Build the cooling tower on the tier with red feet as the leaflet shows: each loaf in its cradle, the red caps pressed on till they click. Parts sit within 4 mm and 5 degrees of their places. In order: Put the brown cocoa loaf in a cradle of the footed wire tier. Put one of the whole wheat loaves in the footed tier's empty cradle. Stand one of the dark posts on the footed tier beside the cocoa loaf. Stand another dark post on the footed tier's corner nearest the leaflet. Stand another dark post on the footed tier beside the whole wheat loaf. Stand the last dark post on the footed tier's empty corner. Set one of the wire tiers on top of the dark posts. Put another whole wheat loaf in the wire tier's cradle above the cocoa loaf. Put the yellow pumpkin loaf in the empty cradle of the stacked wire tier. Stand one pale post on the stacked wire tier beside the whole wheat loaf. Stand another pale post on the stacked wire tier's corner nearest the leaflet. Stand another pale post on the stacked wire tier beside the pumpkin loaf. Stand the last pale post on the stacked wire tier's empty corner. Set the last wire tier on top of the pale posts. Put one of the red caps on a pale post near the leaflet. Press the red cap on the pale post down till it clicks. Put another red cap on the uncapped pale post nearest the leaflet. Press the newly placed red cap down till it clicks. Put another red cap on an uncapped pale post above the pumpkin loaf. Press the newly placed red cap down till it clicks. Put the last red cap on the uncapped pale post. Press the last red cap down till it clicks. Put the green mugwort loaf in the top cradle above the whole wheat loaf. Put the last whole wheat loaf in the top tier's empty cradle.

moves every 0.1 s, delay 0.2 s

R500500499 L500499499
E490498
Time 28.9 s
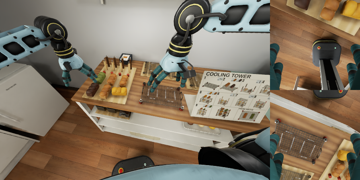C549 R532565317500600500402500480112t519434631i519566631m481566631r481434631e598506279 L432577337500600500598500520112t519566631i519434631m481434631r481566631e394534271 E489549

E464493
E431486
E404480
E393478
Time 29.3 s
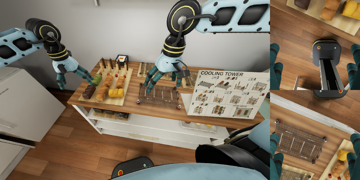C547 R521565320500600500405500469112t519434631i519566631m481566631r481434631e592506290 L420577327500600500595500531112t519566631i519434631m481434631r481566631e390534258 E482547

E403480
E432486
R501499499
L501500499
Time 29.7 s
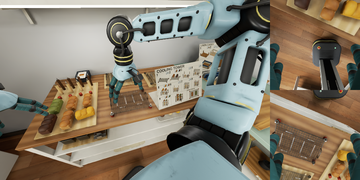C542 R484567320500600500426500433112t519434631i519566631m481566631r481434631e560508321 L388579286500600500574500567112t519566631i519434631m481434631r481566631e389536210 E458543

hold
hold
hold
hold
hold
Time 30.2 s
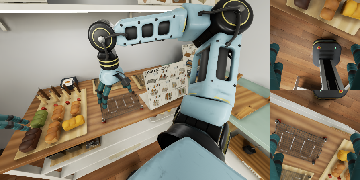C542 R479567319500600500429500429112t519434631i519566631m481566631r481434631e556508324 L386579280500600500571500571112t519566631i519434631m481434631r481566631e390536204 E455542

E511501
E536502
E571503
E603504
E626505
E633505
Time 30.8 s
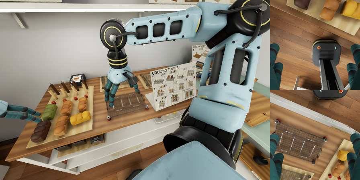C542 R495567322500600500418500443112t519434631i519566631m481566631r481434631e571508313 L396579300500600500582500557112t519566631i519434631m481434631r481566631e387536224 E465542

E625505
E601504
E565502
hold
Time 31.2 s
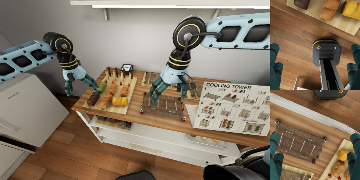C543 R543567311500600500400500494112t519434631i519566631m481566631r481434631e603508264 L447579344500600500600500506112t519566631i519434631m481434631r481566631e400535284 E496544

hold
hold
hold
hold
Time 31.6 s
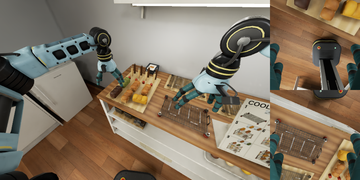C544 R556566303500600500401500510112t519434631i519566631m481566631r481434631e607507246 L466579351500600500599500490112t519566631i519434631m481434631r481566631e410535300 E506544

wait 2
B501497493
B503492480
B506486463
B508481449
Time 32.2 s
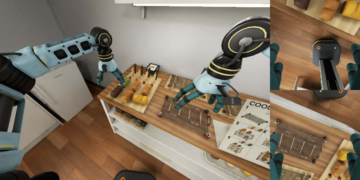C544 R556566303500600500401500510112t519434631i519566631m481566631r481434631e609507245 L467579351500600500599500489112t519566631i519434631m481434631r481566631e413535301 E506544

B509476438
B510474432
B510473431
B509474434
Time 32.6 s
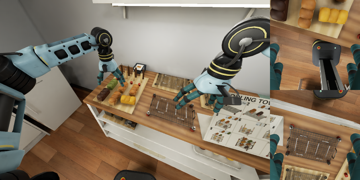C544 R556567303500600500401500510112t519434631i519566631m481566631r481434631e610508243 L467579351500600499599500489112t519566631i519434631m481434631r481566631e414535302 E506544

B508478442
B507483454
B505488469
B502494486
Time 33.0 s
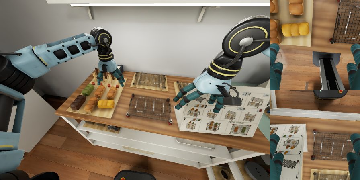C544 R556567303499600500401499510112t519434631i519566631m481566631r481434631e608508244 L466579351500600500599500489112t519566631i519434631m481434631r481566631e411535301 E506544

hold
hold
hold
hold
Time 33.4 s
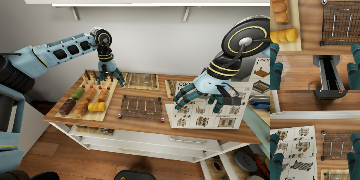C544 R555566303500600500401500510112t519434631i519566631m481566631r481434631e607507246 L466579351500600500599500489112t519566631i519434631m481434631r481566631e410535300 E506544

hold
hold
hold
hold
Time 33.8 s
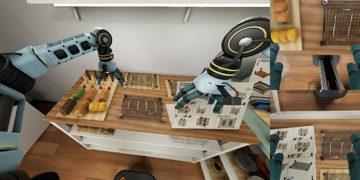C544 R556567303500600500401500510112t519434631i519566631m481566631r481434631e607507246 L466579351500600500599500489112t519566631i519434631m481434631r481566631e410535300 E506544

R512498497501495499500t500504500i500496500m500496500r500504500 L494502498t500495500i500505500m500505500r500495500
R527496495502490499500t500512500i500488500m500488500r500512500 L489505498t500488500i500512500m500512500r500488500
R543496493502484499500t500512500 L483508498501500500500t500488500i500512500m500512500r500488500
R550496491502480499500t500511500i500489500m500489500r500511500 L480509498t500489500i500511500m500511500r500489500
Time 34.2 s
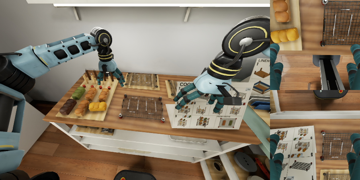C544 R558566303500600501400500507110t519437631i519563631m481563631r481437631e610509244 L466579351500600500599500489110t519563631i519437631m481437631r481563631e409536299 E506544

R550498490502477498500t500511500i500489500m500489500r500511500 L477510498501500500500t500489500i500511500m500511500r500489500
R546500489502477498500t500511500i500489500m500489500r500511500e525540481 L475511498501500500500t500489500i500511500m500511500r500489500
R540502489501476498500t500511500i500490500m500490500r500510500 L475512499t500495500i500505500m500505500r500495500
R535503489501476498500t500511500i500490500m500490500r500510500 L475512499501500500500t500493500i500511500m500511500r500489500
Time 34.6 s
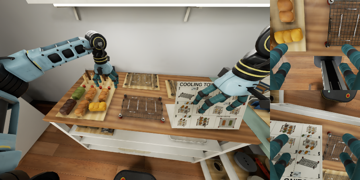C544 R574565300500600504401501483080t519453632i519549632m481549632r481451632e620522236 L458583351500600501599500489080t519547631i519451631m481451631r481549631e403538296 E506544

R531504490501476498500t500511500i500489500m500489500r500511500 L475512498501500500500t500497500i500503500m500503500r500496500
R528505490501476499500t500512500i500489500m500489500r500511500 L474512498i500502500m500502500
R525506490501476499500t500512499i500489499m500489499r500511499 L475511498501500500500t500488499i500517498m500517498r500483498
R523506491501476499500t500506499i500488499m500488499r500512499 L475511498501500500500t500500499i500501500m500501500r500500499
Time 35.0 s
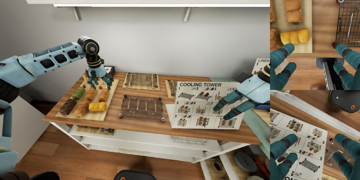C544 R587566297499600506410502456054t519467632i519537632m481537632r481463632e625536231 L450587351500600502599500489065t519540631i519459632m481459632r481541631e397541292 E506544

R521506492501477498500t500506500i500493500m500493500r500507500 L475511498t500503500r500503500
R519506493501477498500i500495500m500495500r500505500 L475512498501500500500
R517506493501476498500t500501500i500499500m500499500r500501500 L475512499502500500500
R515506494501476498500t500505499i500491498m500491498r500509498 L475512499
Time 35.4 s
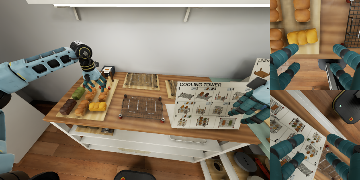C544 R595569294498600507426503433033t519477631i519525631m481525631r481475631e627547228 L441591350501600503599500489060t519539631i519462631m481462631r481538631e392543288 E506544

R514506495501476498500t500501500i500497500m500497500r500503500 L475511498
R513506495501476498500t500504499i500494499m500494499r500506499 L475511498501500500500
R513506496501476498500t500498501i500501501m500501501r500499501e500514495 L475512498
R512506496501477498500e500508493 L475512498
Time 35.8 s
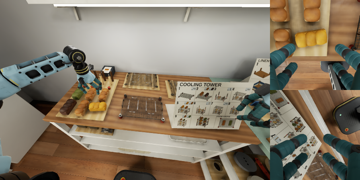C544 R600571293497600508449505414024t519480631i519520630m481520630r481480630e627555227 L433595350501600505599500489064t519540631i519460632m481460632r481540631e388546284 E506544

R511506497501477497500 L475511498501500500500e491503488
R511505498501477497500t500499500 L475511498502500500500
R511504498502476497500 L475511499
R510505498502476497500 L475512498
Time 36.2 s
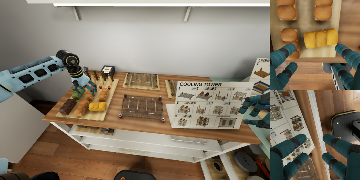C544 R604573292497600508475507403026t519478632i519521631m481521631r481479631e627557225 L424599350501600506599499489064t519540631i519460632m481460632r481540631e384547280 E506544

R510504499502477497500e499503496 L476511498501500500500
R510504499501477497500 L475511498
R511503499501477496500 L476511498502500500500
R511503499502477496500 L475512498
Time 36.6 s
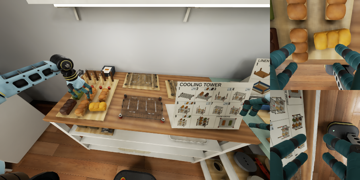C544 R608575292498600510504510401027t519478631i519521631m481521631r481479631e627560224 L416604350501600507599499489064t519540631i519460632m481460632r481540631e382549276 E506544

R511503499502477496500 L475512498
R511503499502477496500 L475512498
R511503500501477496500 L476511499501500500500
R511503500501477495500 L476511499502500500500
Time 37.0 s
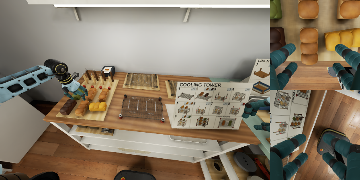C544 R612576292499599511532511406027t519478631i519521631m481521631r481479631e626563223 L407609350502600509599499489064t519540631i519460632m481460632r481540631e380551272 E506544

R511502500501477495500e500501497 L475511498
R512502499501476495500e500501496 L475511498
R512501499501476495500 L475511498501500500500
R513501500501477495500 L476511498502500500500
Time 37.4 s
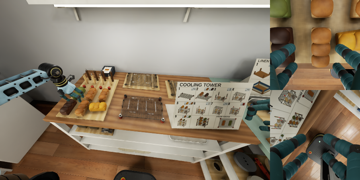C544 R616577293501599512557509419027t519478631i519521631m481521631r481479631e626563222 L398612350502599510599499489064t519540631i519460632m481460632r481540631e379552269 E506544

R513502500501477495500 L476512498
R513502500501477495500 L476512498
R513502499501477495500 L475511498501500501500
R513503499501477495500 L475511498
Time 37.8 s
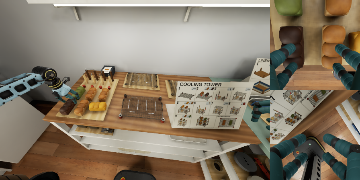C544 R621577293503599514578506438027t519478631i519521631m481521631r481479631e626564221 L390616349502599512599499489064t519540631i519460632m481460632r481540631e378553267 E506544

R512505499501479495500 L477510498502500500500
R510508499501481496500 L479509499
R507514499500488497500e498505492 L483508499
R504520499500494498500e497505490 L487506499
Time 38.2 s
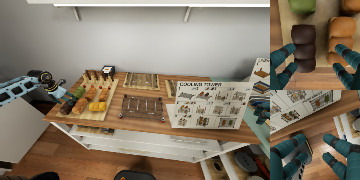C544 R625579293505599516592502462027t519478631i519521631m481521631r481479631e626566220 L382620349502599513599499489064t519540631i519460632m481460632r481540631e377554266 E506544

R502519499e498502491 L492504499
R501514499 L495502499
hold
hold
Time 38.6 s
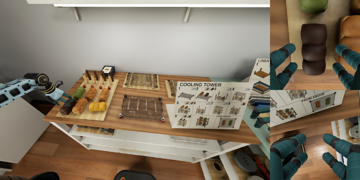C544 R627585293506599516595500469027t519478631i519521631m481521631r481479631e625568217 L377623349502599513599499489064t519540631i519460632m481460632r481540631e377554266 E506544

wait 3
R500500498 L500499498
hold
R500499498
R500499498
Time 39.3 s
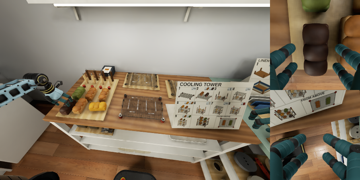C544 R627586293506598516595500469027t519478631i519521631m481521631r481479631e625568217 L377623349502599514599500489064t519540631i519460632m481460632r481540631e377554266 E506544

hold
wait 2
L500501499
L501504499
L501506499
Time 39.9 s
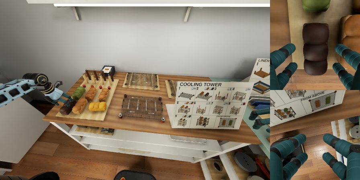C544 R627586293506598516595500469027t519478631i519521631m481521631r481479631e625568217 L377623349502599514599500489064t519540631i519460632m481460632r481540631e377554266 E506544

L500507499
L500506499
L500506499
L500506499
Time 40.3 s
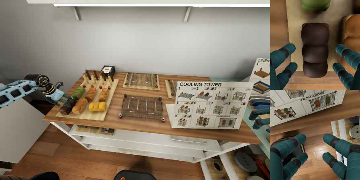C544 R627586293506598516595500469027t519478631i519521631m481521631r481479631e625568216 L377625349502599513599499489064t519540631i519460632m481460632r481540631e377554266 E506544

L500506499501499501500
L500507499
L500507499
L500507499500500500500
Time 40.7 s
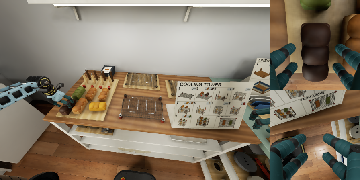C544 R627586293506598516595500469027t519478631i519521631m481521631r481479631e625568216 L377627349501599514599500490064t519540631i519460632m481460632r481540631e378555267 E506544

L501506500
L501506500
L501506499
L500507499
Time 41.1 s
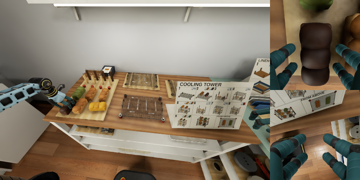C544 R627586293506598516595500469027t519478631i519521631m481521631r481479631e625568217 L377630349501599514599500490064t519540631i519460632m481460632r481540631e378555267 E506544

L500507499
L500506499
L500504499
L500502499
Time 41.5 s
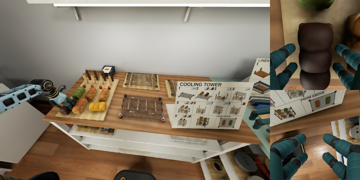C544 R627586293506598516595500469027t519478631i519521631m481521631r481479631e625568217 L377633349501599514599500490064t519540631i519460632m481460632r481540631e378556268 E506544

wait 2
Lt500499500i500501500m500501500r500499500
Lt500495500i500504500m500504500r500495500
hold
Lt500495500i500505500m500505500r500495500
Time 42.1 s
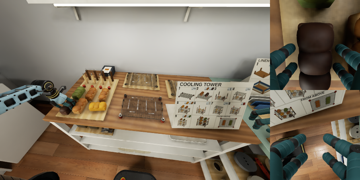C544 R627586293506598516595500469027t519478631i519521631m481521631r481479631e625568217 L377633349501599514599500490063t519540631i519461632m481461632r481540631e378556268 E506544

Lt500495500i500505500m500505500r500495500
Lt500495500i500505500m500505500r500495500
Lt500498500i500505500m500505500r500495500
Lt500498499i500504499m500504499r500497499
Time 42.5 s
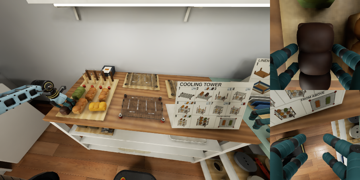C544 R627586293506598516595500469027t519478631i519521631m481521631r481479631e625568217 L377633349501599514599500490051t519533631i519466632m481466632r481534631e378556268 E506544

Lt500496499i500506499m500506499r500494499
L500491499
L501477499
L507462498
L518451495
